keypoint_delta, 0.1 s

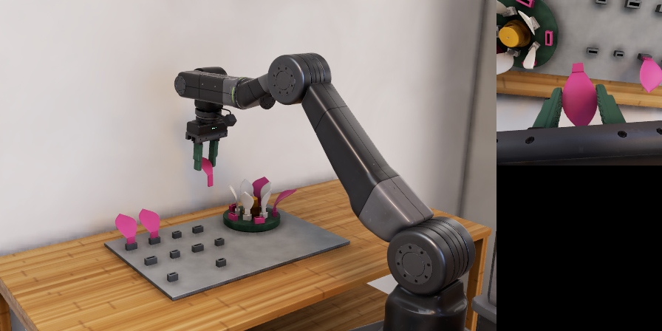R -110 434 1540, -7 100 6, -66 0 -75, 42. Base. Camera 1430, 0 27 96, 100 -1 0

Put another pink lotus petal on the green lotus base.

R532502550492500500503500503 B500500500
